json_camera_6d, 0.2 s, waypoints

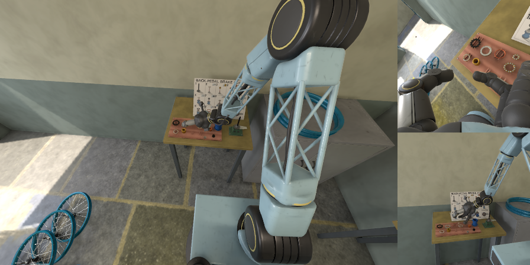R -56 -56 925, -66 12 74, 72 -16 67, 39, tips 0 -33 158, 30 123 158, 0 29 160, -30 123 158. Camera 866, 0 -61 -79
{"arm": {"position": [-0.056, -0.056, 0.925], "rotation": [-0.199, -0.980, -0.020, 0.724, -0.161, 0.670], "gripper": 0.039, "thumb": [0.000, -0.033, 0.158], "index": [0.030, 0.123, 0.158], "middle": [0.000, 0.029, 0.160], "ring": [-0.030, 0.123, 0.158]}}

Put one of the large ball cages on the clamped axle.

{"arm": {"position": [-0.073, -0.039, 0.948], "rotation": [-0.193, -0.974, 0.116, 0.804, -0.089, 0.588], "gripper": 0.039, "thumb": [0.000, -0.033, 0.158], "index": [0.030, 0.126, 0.156], "middle": [0.000, 0.030, 0.160], "ring": [-0.030, 0.126, 0.156]}}
